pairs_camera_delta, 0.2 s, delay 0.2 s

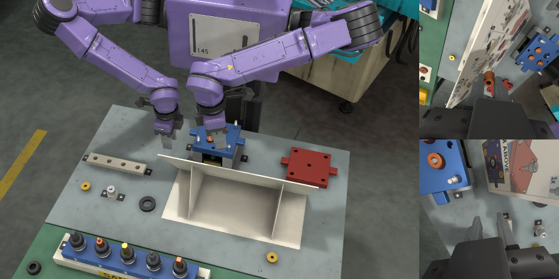R -124 4 1332, 0 64 76, -25 74 -62, 30. L 27 0 1104, 17 63 76, -6 -76 65, 21. Base. Camera 1975, 0 -64 -77

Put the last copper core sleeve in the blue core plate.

R: position x=+0 y=+0 z=+0 | L: position x=-8 y=-48 z=+111 rotation rx=+0.6 ry=+4.9 rz=+5.6 grip=-21 | base forward=+0 left=+0 turn_left=+0.0
